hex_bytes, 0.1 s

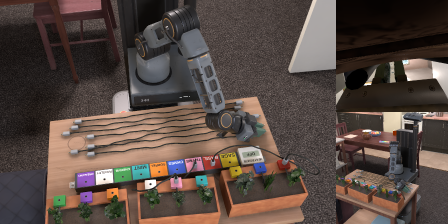R 326 1103 775, 83 54 16, -19 0 98, 12. Base. Camera 1886, 0 79 61, 100 0 0

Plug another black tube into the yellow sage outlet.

7A07EF77B7F28337B7FF5800800800
